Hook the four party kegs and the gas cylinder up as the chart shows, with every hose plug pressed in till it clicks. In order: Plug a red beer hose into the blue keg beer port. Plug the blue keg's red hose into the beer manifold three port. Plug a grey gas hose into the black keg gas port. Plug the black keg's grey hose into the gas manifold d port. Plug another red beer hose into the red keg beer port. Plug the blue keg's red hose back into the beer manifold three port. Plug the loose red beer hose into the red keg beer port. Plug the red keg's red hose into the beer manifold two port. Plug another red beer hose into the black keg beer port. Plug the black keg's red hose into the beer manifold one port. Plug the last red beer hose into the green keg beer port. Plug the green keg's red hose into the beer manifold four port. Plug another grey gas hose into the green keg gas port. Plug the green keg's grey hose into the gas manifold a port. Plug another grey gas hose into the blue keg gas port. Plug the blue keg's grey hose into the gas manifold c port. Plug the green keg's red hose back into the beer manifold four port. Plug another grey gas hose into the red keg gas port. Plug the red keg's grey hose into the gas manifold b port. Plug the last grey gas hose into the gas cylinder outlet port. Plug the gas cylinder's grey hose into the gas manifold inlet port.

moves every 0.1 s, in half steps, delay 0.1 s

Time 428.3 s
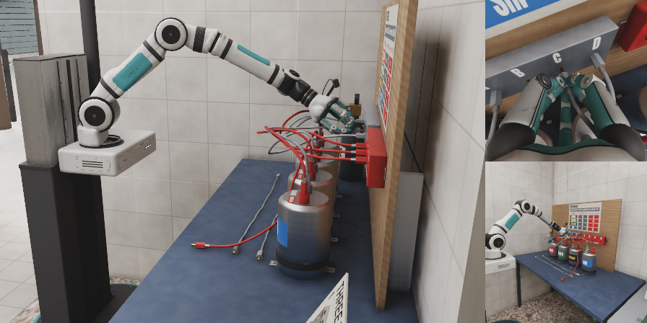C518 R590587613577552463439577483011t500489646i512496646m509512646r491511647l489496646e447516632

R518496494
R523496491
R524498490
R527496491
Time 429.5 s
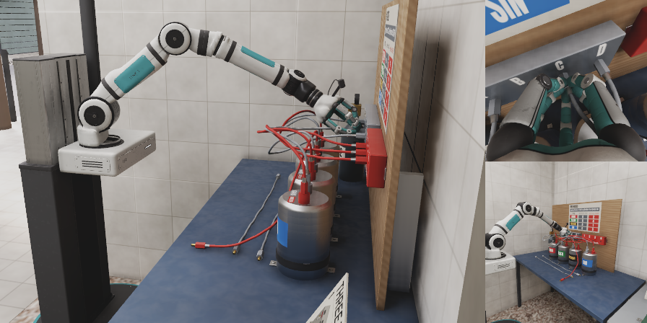C518 R594587612577552463439577483012t500490646i512497646m509513646r491512647l489497646e450519632

R499496498
hold
hold
Rr512484488l516505489
Rt500503496i491502493m494492493r506492492l507502493
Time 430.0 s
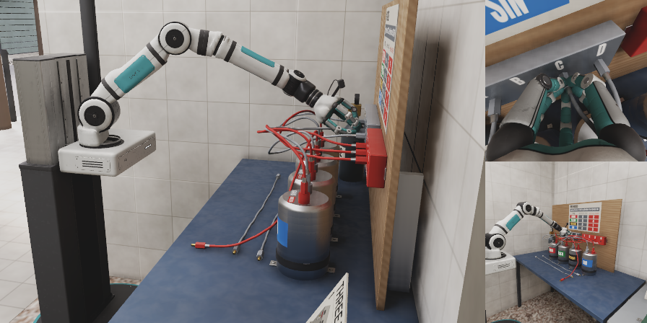C518 R593587612577552463439577483012t500490646i512497646m509513646r491512647l489497646e450519632

Rt500487500i508496499m504505498r496505498l491496499
Rt500483500i519493500m510514500r489515500l480493501
Rt500478502i521493501m512516501r488517501l478493502
R495492499
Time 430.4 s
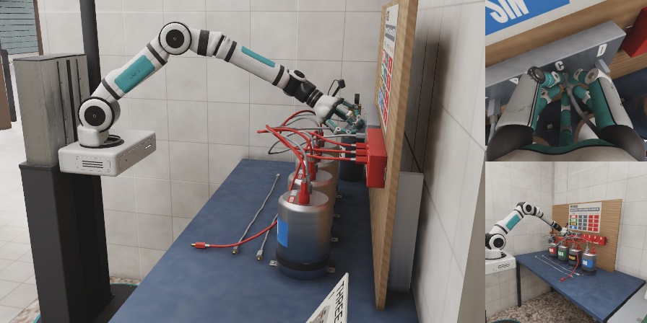C518 R594587612577552463439578482032t500476645i522493645m514520645r486519645l478493645e450519632

R490484503i507498501m504505501r496506501l492498501
R483468510l498499500
R472448519
R462432522
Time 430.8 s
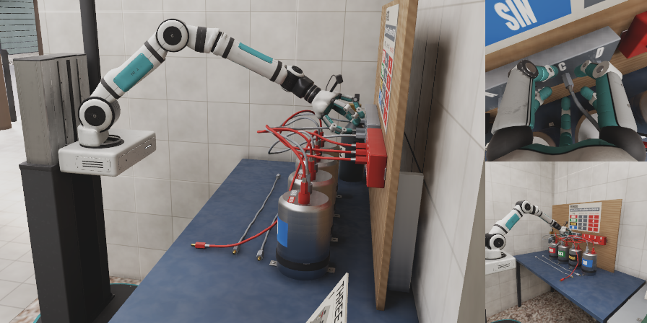C518 R591582614577552463440578483054t500465647i533489647m521528647r479528647l467489647e448516632

R457424521
R453424518498498501500
R448422514485486502500
R442422508467472503500
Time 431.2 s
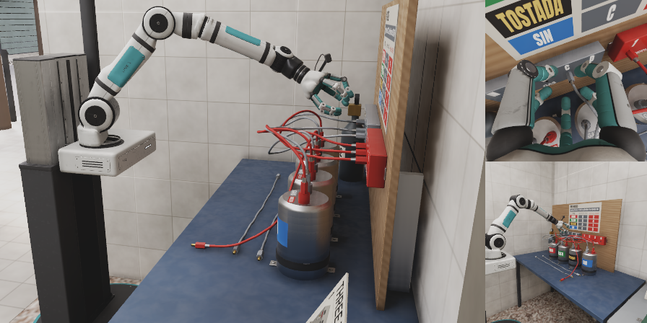C518 R582566619578551464440577479054t500465647i533489647m521528647r479528647l467489647e437507634

R433428500459466505500
R425440491456466507500
R417458481454466508500
R413472474452468509500
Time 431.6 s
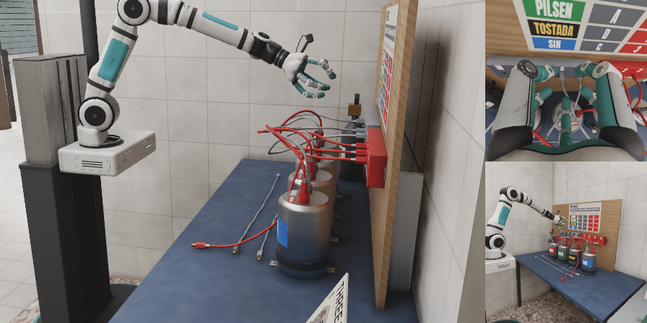C518 R567552619585543469447562442054t500465647i533489647m521528647r479528647l467489647e419497632

R411480471453470511500
R410486469452470512500
R410490465452472512500
R408494461452472512500
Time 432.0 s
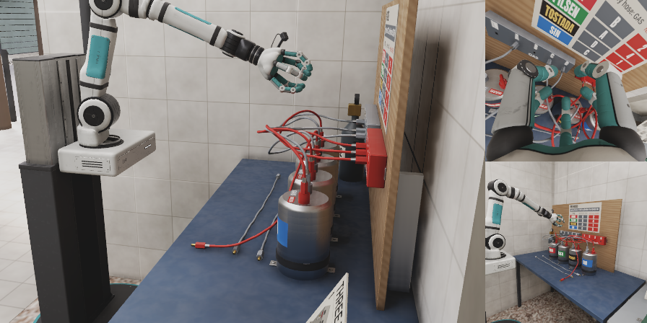C518 R548548613588540474461530413054t500465647i533490647m521528647r479528647l467489647e398491630

R408498461452474512500
R414504460450474513500
R428512456451476515500
R443520450452476517500
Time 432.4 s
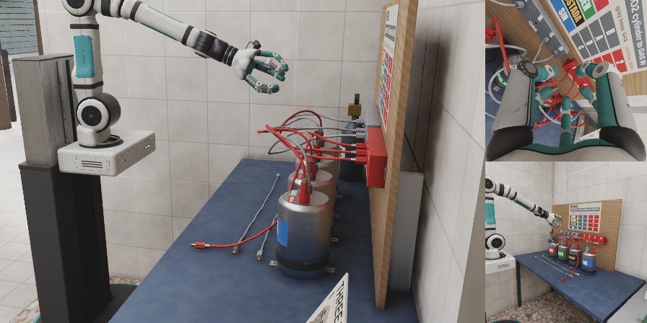C518 R529548605589539478480491402054t500465647i533490647m521528647r479528647l467489647e379490630

R456532445452474521500
R462540439456472524500
R456550433462470527500
R446556432464470530500
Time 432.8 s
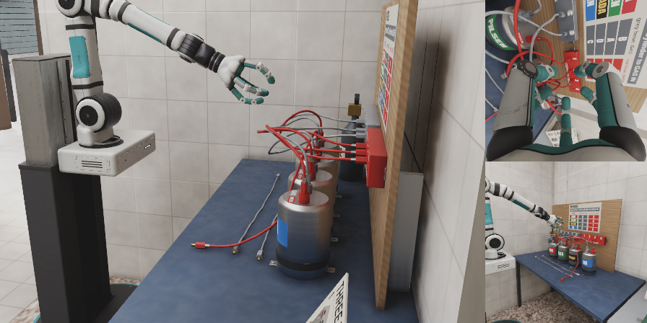C518 R519555593587546482504456410054t500465647i533490647m521528647r479528647l467489647e373491633

R441568439460476530500
R443576450456486528500
R448576463450496522500
R453570472447500517500
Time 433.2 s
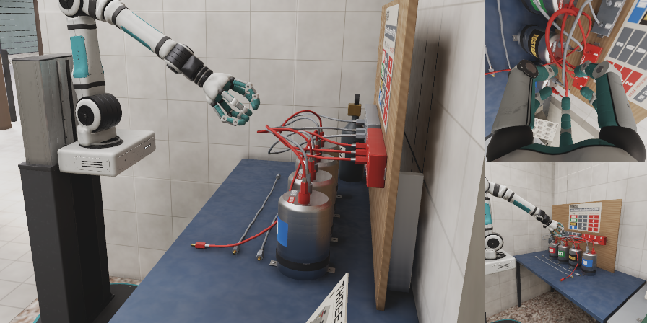C518 R506570581578558478529435430054t500465647i533490647m521528647r479528647l467489647e374491634

R452564473454494520500
R450554467469486525500
R454530465488476528500
R458512464506470529500
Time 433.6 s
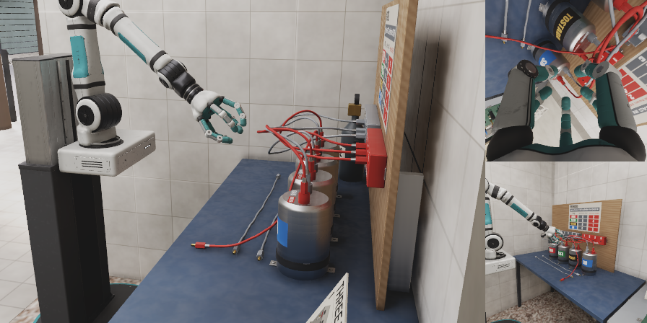C518 R496582575571562467546423455054t500465647i533490647m521528647r479528647l467489647e374491635

R454514465500468532500
R450530467488464535500
R461550465482462536500
R477566460482462536500
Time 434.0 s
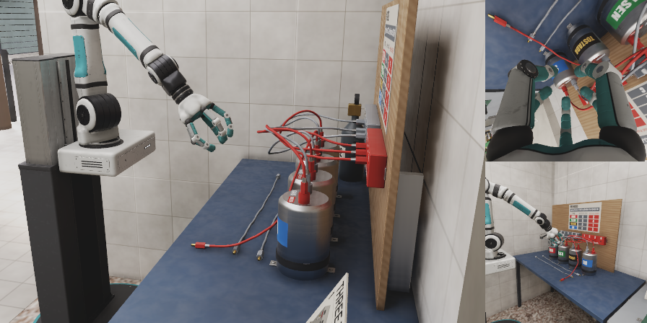C518 R485588568560578481573437474054t500465647i533490647m521528647r479528647l467489647e377490635

R487574459484460535500
R491576457488458535500
R492578458491456536500
R493578460492454535500
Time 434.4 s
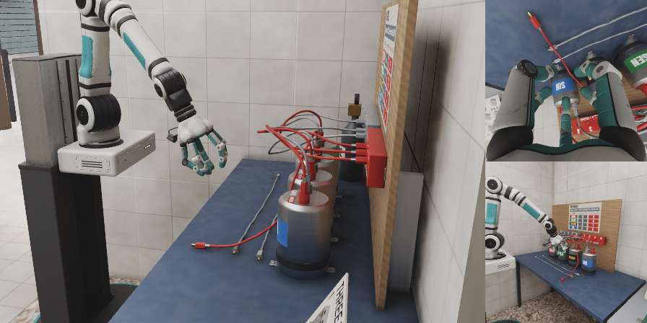C518 R482605559542590489591458506054t500465647i533490647m521528647r479528647l467489647e391490624

R493578465496454533500
R493580469498454532500
R494584474499452531500
R497586479500452528500
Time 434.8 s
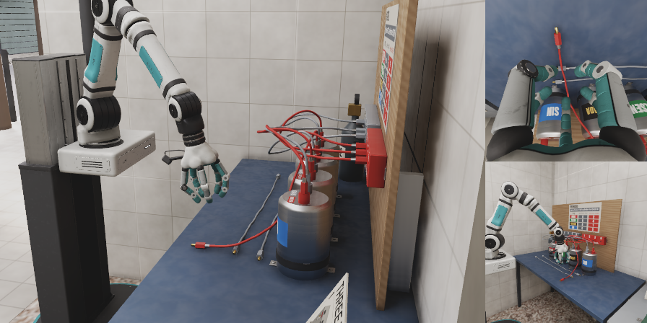C518 R480623552521598498589482541054t500465647i533490647m521528647r479528647l467489647e407496608

R498584489503458524500
R498576497503466521500
R499554498504476514500
R498530501502486508500
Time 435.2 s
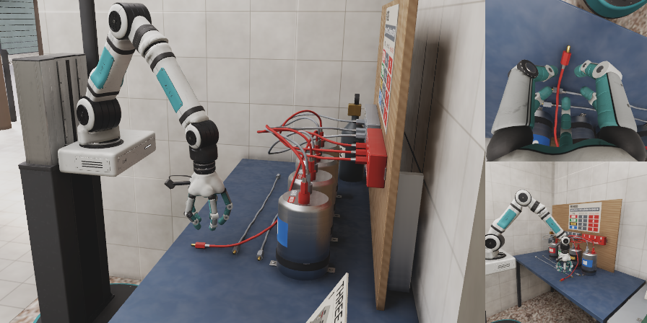C518 R479641549503600504575495566054t500465647i533490647m521528647r479528647l467489647e422506596

R498510501
hold
R498498501
hold
hold
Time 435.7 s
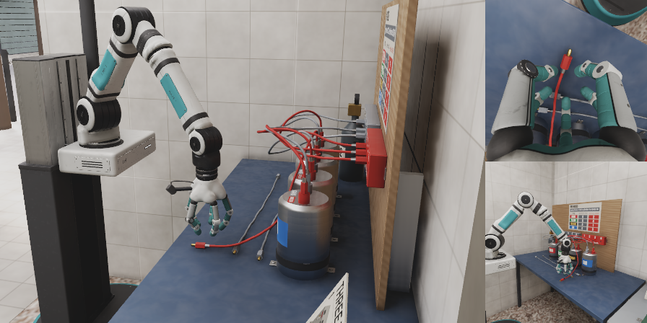C518 R479644549501600505573496569054t500465647i533490647m521528647r479528647l467489647e425509594

hold
hold
R499498503
hold
R500498500
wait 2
R498524501500502500500
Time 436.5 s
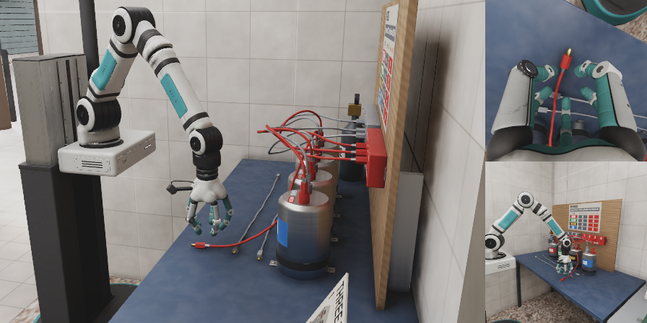C518 R480644549501600505573496569054t500465647i533490647m521528647r479528647l467489647e425509594

R498550501
R500554500500502500500
R498544501t500502500i498500500m499499500r502498500l501501500
R497532502500502500500t500505500i495501500m497496500r504496500l504502500
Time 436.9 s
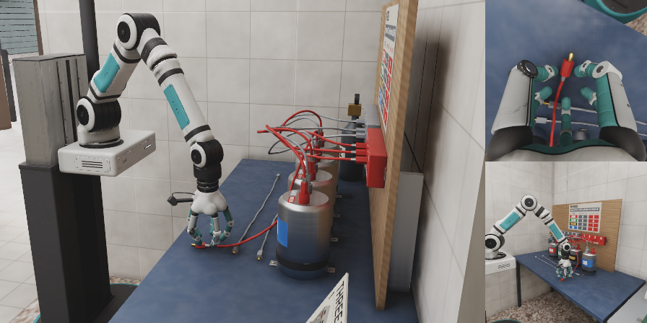C518 R480653549500600505574496568054t500465647i533490647m521528647r479528647l467489647e429513590

R498522501t500505500
R498512501t500505500i495502500m497496500r503495500l505501500
Rt500505500i495502500m497496500r503495500l505501500
Rt500505500i495502500m497496500r503495500l504501500
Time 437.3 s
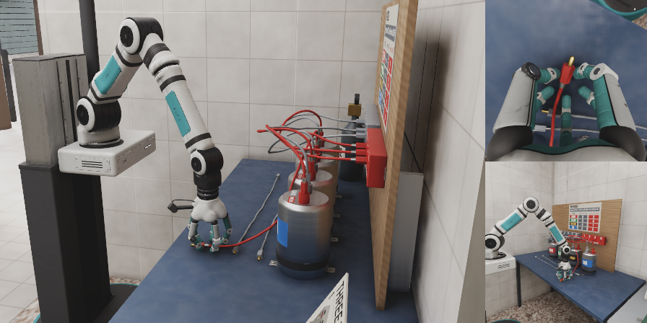C518 R480658549500600505574497567043t500471647i528491647m518524647r483524647l472491646e431516588

Rt500505500i495501500m497496500r504495500l504501500
Rt500499500i494501500m497496500r504495500l504502500
Ri494501499m497496500r504495499l504502500
Rt500498500i493501499m497496500r504495499l504502500
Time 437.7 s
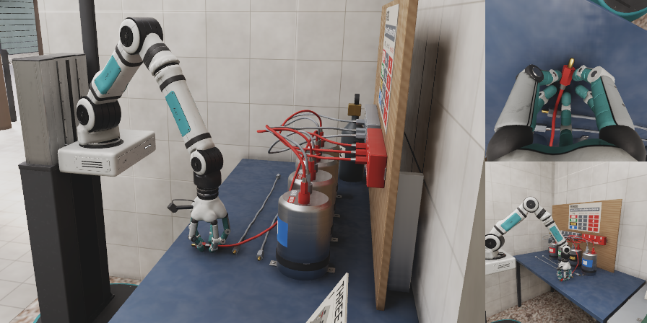C518 R480658549500600505574497567032t500474647i525493648m514519647r487518647l476492646e431516588

Ri493501499m497496500r503495500l504501500
Ri493501499m497496500r503496500l504501500
Ri493501499m497495500r503496500l504501500
Ri493501499m496495499r503495499l504501500
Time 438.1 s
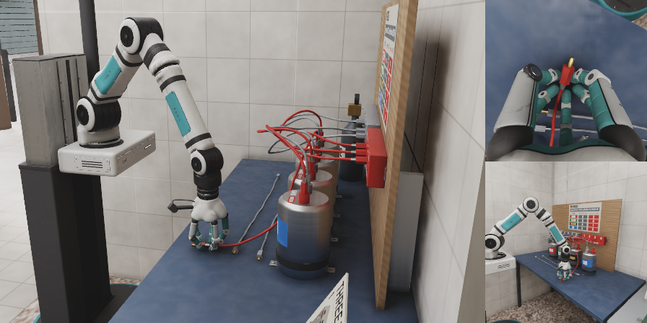C518 R480658550500600505574497567025t500473646i520495647m511515647r491513647l481494646e431516588

Ri493500499m496495499r503495499l505502500
Ri493500499m496496500r503495499l505502500
Ri492500499m497496500r504494499l505503500
Ri492500499m497496500l503502500
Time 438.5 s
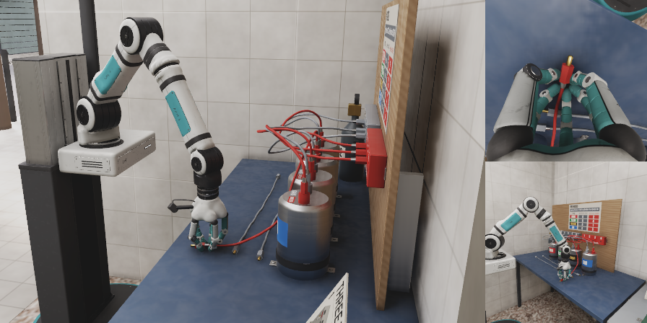C518 R480657550500600505574497567020t500472647i516497648m507510647r493512648l483494647e431516589

Ri491501498m496495500r505492500l501501499
R497504502500500500500i489501499m495494502r501496498
Ri488502500m495493501
Ri487502499m494493498
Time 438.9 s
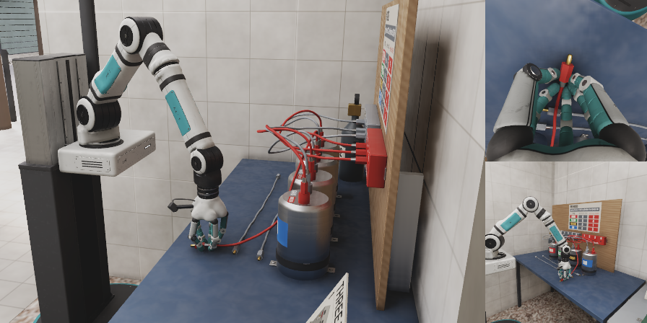C518 R480657550501600505574496567017t500471647i513497650m505507651r493510650l482492648e431515589

R497506499i488502496m495492496
R498504501t500505499r506493496l507503497
R498498501t500510496i480504489m491484490r512486490l515506492
R498484501t500516493i472507483m486477484r516480485l522509487
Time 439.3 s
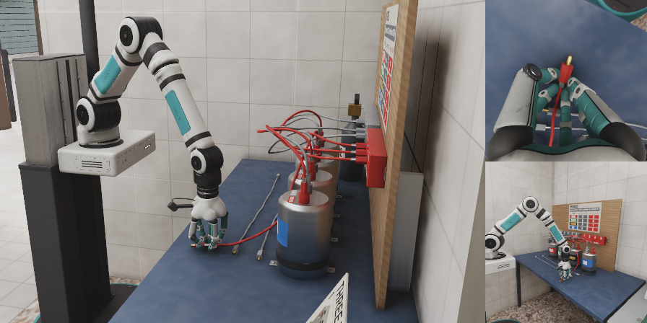C518 R480657550500600505574497567017t500471647i511499652m503508651r492509649l481492648e431515589

R497464499t500517492i469508481m484475482r517479483l524510485
R497444499
R498436501
R498450501i466507480
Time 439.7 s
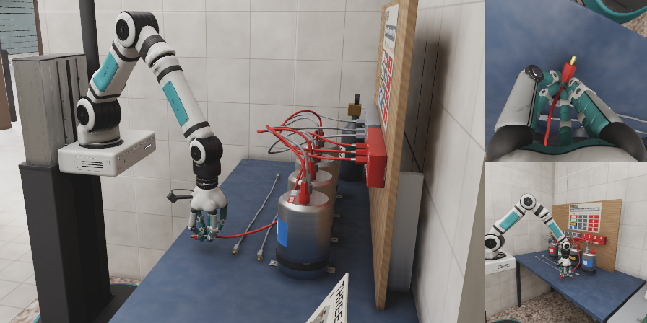C518 R479648550500600505574497567009t500476646i512500652m502503649r493506647l485491647e428511591

R500472500
R500488500
hold
hold
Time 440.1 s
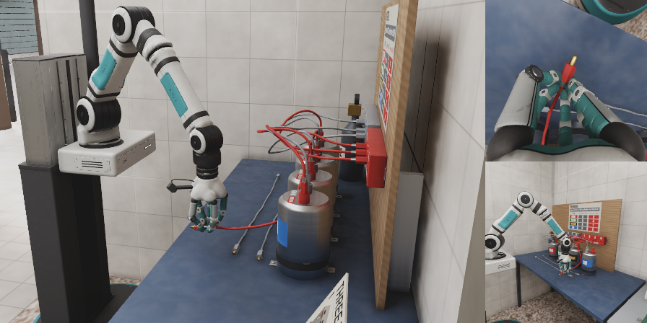C518 R480643550500600505574497567009t500476646i512500652m502503649r493506647l484491647e425508594

hold
hold
hold
hold
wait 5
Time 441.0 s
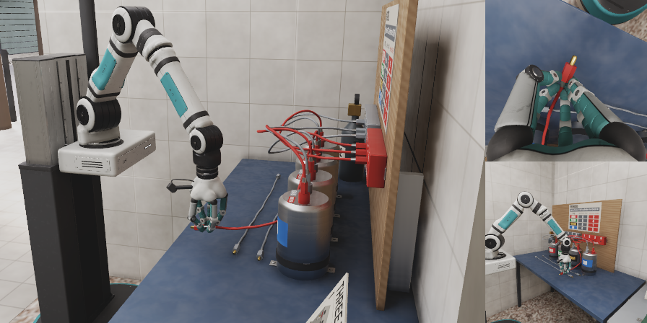C518 R480643550500600505574497567009t500476646i512500652m502503649r493506647l485491647e425508594

hold
hold
hold
hold
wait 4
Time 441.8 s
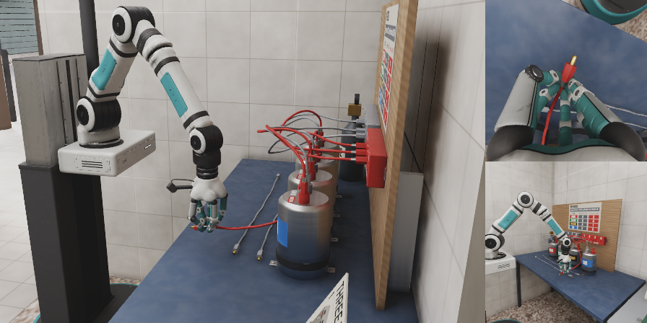C518 R480643550500600505574497567009t500476646i512500652m502503649r493506647l485491647e425508594

hold
hold
hold
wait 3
R489500490500486500500
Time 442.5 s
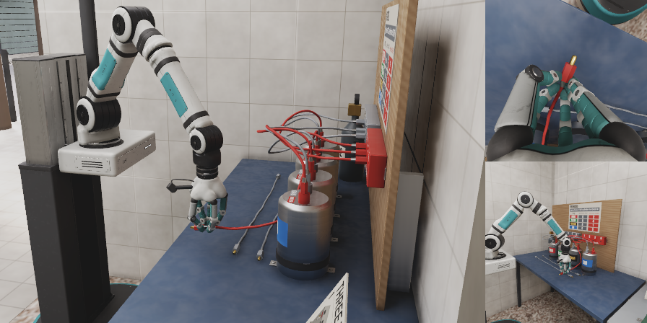C518 R480643550500600505574497567009t500476646i512500652m502503649r493506647l485491647e425508594

R478502478500472500500t500518491i459509473m481473477r520477478l527514481
R469504467500458500500t500519490i458509471m480472475r520476476l528514479
R463504461500448500500m480471474r521475475
R460504456500444500500i457509470
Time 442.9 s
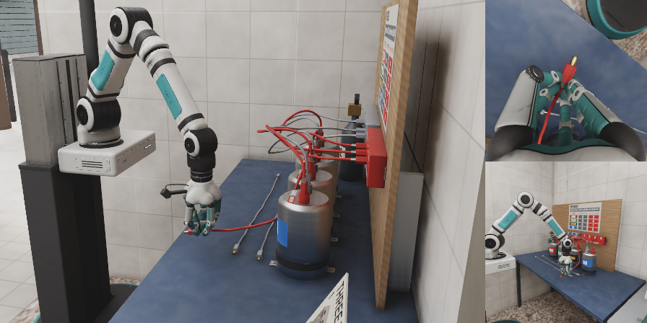C518 R475644544499600505555496583008t500477646i512501652m501503649r493506647l485491647e424509592

R459504457499442498500i458509471l528515479
R461504460499444498500
R465504465500450500500
R479510475498464501500
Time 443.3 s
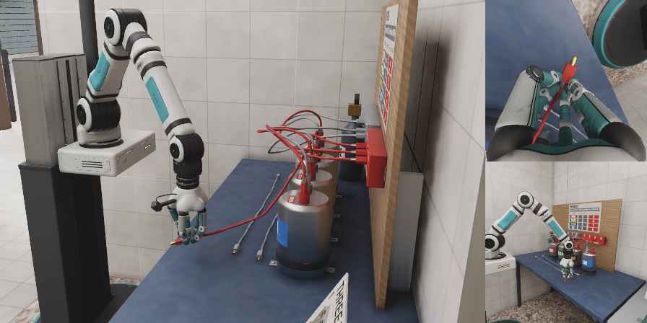C518 R466645535498600504516496599008t500477646i511501652m501503649r493506647l485491646e421510587

R492520491498478501500l528515479
R506532503500490500500
R516540511m481472475r521476476l528514480
R516540516t500512493i472505482m488483486r514486485l518511487
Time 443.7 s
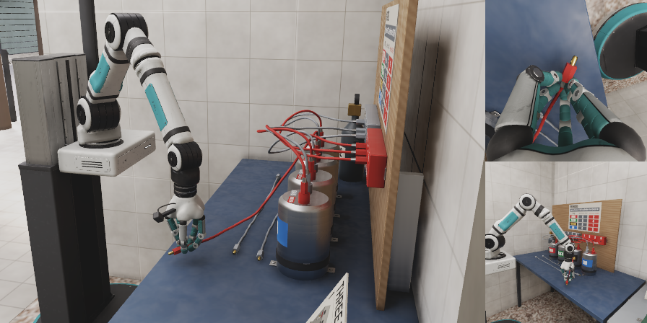C518 R466651533497600504501496600008t500477646i511501652m501503649r493506647l485490646e422513584

R515534514t500499498i497497493m504504496r499506496l498503496
R510518508t500490501i519490497m517522499r488521499l483499500
R502504503t500489502i516491495m519525499r486523500l481498501
Rt500489502i519490497m518523500r487520501l481497502
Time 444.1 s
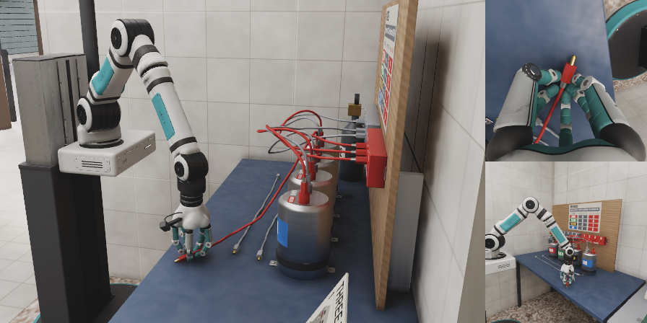C518 R469657535497600504501496600025t500471645i518497649m507511646r488516645l478491645e427517582

Rt500495501i513494498m509512499r494509501l489498501
R498498501t500499500i507496500r499502501l498500501
Rm501501500l502500500
hold
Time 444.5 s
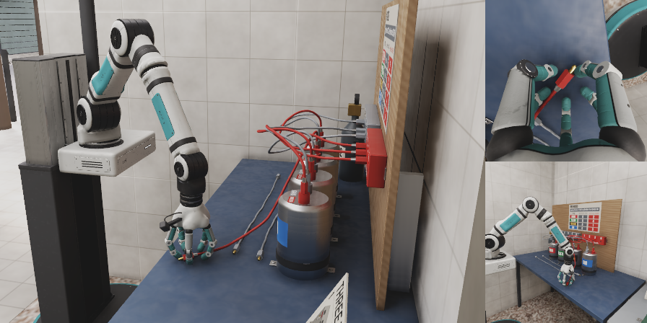C518 R468657535497600504502496600055t500464647i533490646m520528646r479529647l465489647e426517582

Rt500501500
hold
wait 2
R498494501
R498472501
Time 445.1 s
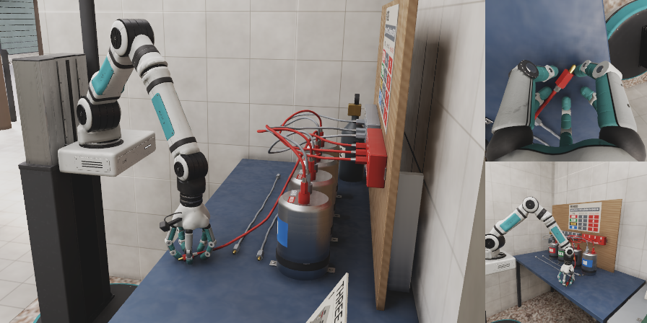C518 R468657535497600504502496600053t500465647i533489647m520528646r480528647l467489647e426517582

R498446501
R498432501
R498434501
R498452501
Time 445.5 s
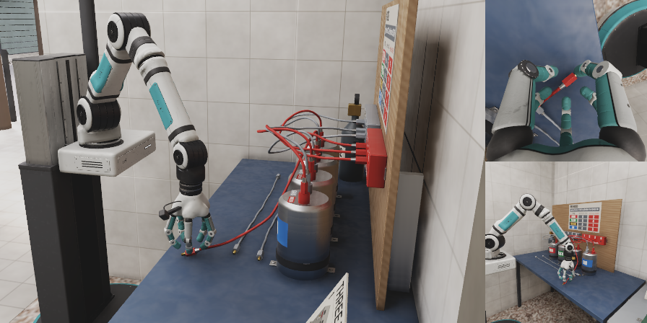C518 R468647535497600504502496600053t500465647i533489647m520528646r480528647l467489647e423512586

R498474501
R500490500
R500496500
hold
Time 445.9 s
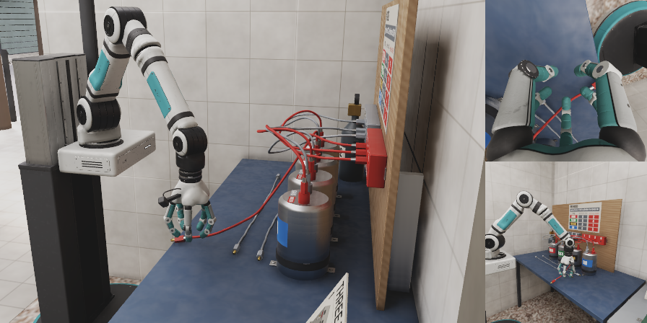C518 R469641535497600504502496600053t500465647i533489647m520528646r480528647l467489647e421509589

hold
hold
hold
hold
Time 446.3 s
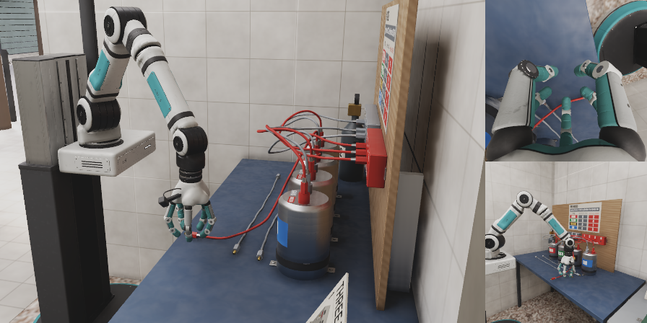C518 R469641535497600504502496600053t500465647i533489647m520528646r480528647l467489647e421509589

R499496505500498500500t500501500i499500500r501499500
R496486528500496500500t500504500i496502500m498498500r502496500l503501500
R494474552501498502500t500504499i495502498m498497499r503496498l504502499
R495466566502518503500t500510496i486505494m492489495r509488494l514505495
R496464568504540507500t500501500i498500500m499499500r501499500l501501500
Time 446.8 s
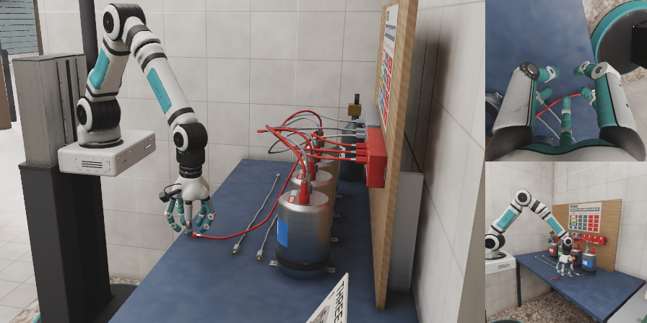C518 R468638541496600504500496600048t500468647i531490647m519527646r481526647l469490646e419506593

R498470559506550510500t500503499i497501499m498498499r502497499l503501499
R500476547507554512500t500508497i491503496m494492496r506492496l510503496
R502480543507558512500t500498501i503499502m501502502r498503502l498499502
R506480543505558513500
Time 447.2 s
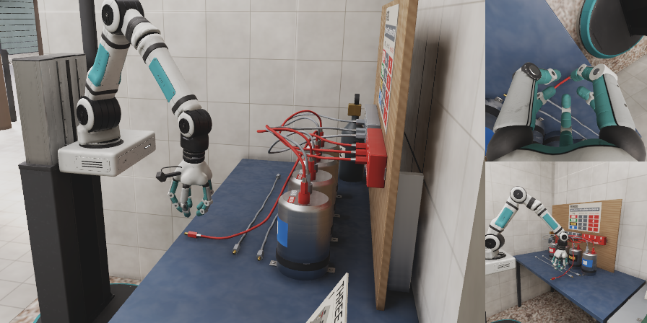C518 R467632554492599510535494593035t500474645i524492644m515521644r486520644l475492644e417501600

R516484544504556514500m505506504
R527488538503556517500t500497501l496499501
R536498525501556518500
R542506512501556518500i501500500
